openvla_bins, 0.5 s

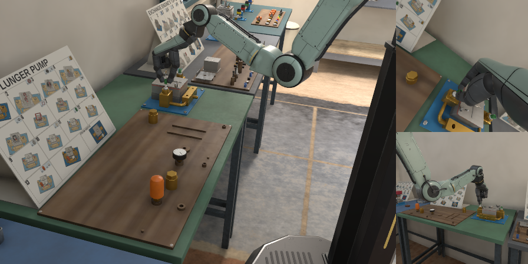R -115 -191 1468, -5 88 48, -96 -18 22, 0, tips 19 42 149, 22 68 151, 8 54 76, -13 51 67. Base. Camera 1458, 6 -88 -48

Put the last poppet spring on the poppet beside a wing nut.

128 131 129 128 127 129 1 128 128 128 128 128 128 128 128 128 128 128 128 128 128 128
